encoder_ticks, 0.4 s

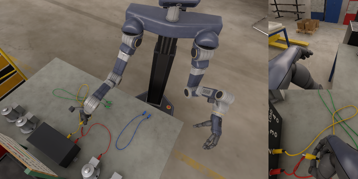R joints 28 39 -22 74 -9 -102 132, 562 -402 891, 55 1 -84, -60 -69 -40, 1, tips 15 35 106, 18 57 108, 6 45 62, -10 43 56, -22 42 51. L joints 25 21 4 115 32 -86 19, 511 277 1037, 37 -52 -77, -89 -43 -14, 96, tips 15 12 123, 21 -106 124, 4 -106 125, -13 -107 122, -28 -104 102. Torso joints 611. Base. Camera 854 5 1838, -55 -14 -82, -26 96 1
2363,2491,1795,2886,1944,888,3550,1,15,35,106,18,57,108,6,45,62,-10,43,56,-22,42,51,2337,2284,2095,3359,2413,1065,2269,96,15,12,123,21,-106,124,4,-106,125,-13,-107,122,-28,-104,102,611,0,0,2048

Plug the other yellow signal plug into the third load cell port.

2338,2499,1807,2868,1942,878,3606,0,15,42,102,20,47,102,6,45,63,-10,44,55,-22,42,50,2337,2283,2096,3359,2413,1065,2269,96,15,12,123,21,-106,124,4,-106,125,-13,-107,122,-28,-104,102,611,0,0,2048
